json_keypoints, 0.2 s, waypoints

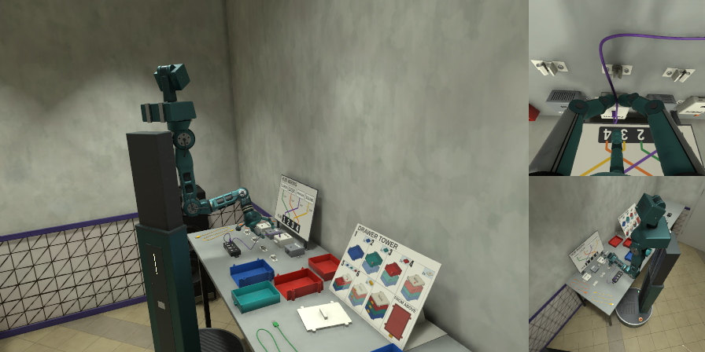R 325 -253 82, 40 -22 -89, 81 54 23, 43, tips 0 -11 153, 9 5 152, -58 34 152. Base. Camera -1131 -1317 825, 80 56 -23, 56 -82 -6
{"arm": {"points": [277.8, -227.0, 188.9, 299.9, -270.3, 74.9, 350.6, -236.4, 89.0], "thumb": [0.0, -10.5, 152.8], "index": [9.4, 5.4, 152.4], "middle": [-58.4, 33.7, 152.1]}, "base": [0.0, 0.0, 0.000]}

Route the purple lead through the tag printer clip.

{"arm": {"points": [253.1, -207.1, 189.0, 274.6, -250.6, 74.9, 325.6, -217.9, 89.0], "thumb": [0.0, -10.4, 152.7], "index": [9.0, 5.4, 152.3], "middle": [-57.9, 33.4, 152.3]}, "base": [0.4, 0.0, 0.001]}
